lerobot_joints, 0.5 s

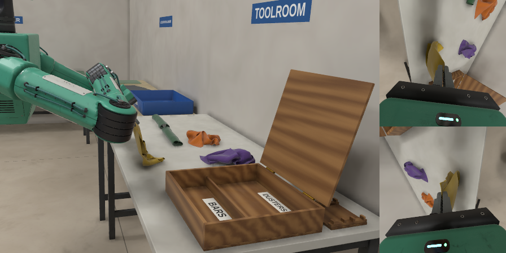R joints 70 36 -79 134 40 -91 -3, 497 -69 1049, 59 19 -79, -80 -2 -60, 3. L joints 59 27 -69 133 34 -103 -7, 491 38 1052, 60 -16 -79, 80 2 60, 4. Torso joints 704. Base. Camera 309 -1423 1378, 28 93 -24, 96 -28 4
{"right_j1.pos": 70.0, "right_j2.pos": 36.5, "right_j3.pos": -79.0, "right_j4.pos": 134.5, "right_j5.pos": 40.4, "right_j6.pos": -90.7, "right_j7.pos": -3.1, "right_grip.pos": 2, "left_j1.pos": 59.0, "left_j2.pos": 27.0, "left_j3.pos": -68.8, "left_j4.pos": 132.6, "left_j5.pos": 33.8, "left_j6.pos": -102.8, "left_j7.pos": -7.0, "left_grip.pos": 3, "t1.pos": 703.7, "forward.pos": 0.0, "left.pos": 0.0, "turn_left.pos": 0.0}

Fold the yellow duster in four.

{"right_j1.pos": 79.0, "right_j2.pos": 33.4, "right_j3.pos": -68.8, "right_j4.pos": 118.9, "right_j5.pos": 70.1, "right_j6.pos": -94.2, "right_j7.pos": -13.3, "right_grip.pos": 1, "left_j1.pos": 75.4, "left_j2.pos": 26.5, "left_j3.pos": -64.8, "left_j4.pos": 117.5, "left_j5.pos": 65.9, "left_j6.pos": -100.5, "left_j7.pos": -9.1, "left_grip.pos": 5, "t1.pos": 703.4, "forward.pos": 0.0, "left.pos": 0.0, "turn_left.pos": 0.0}
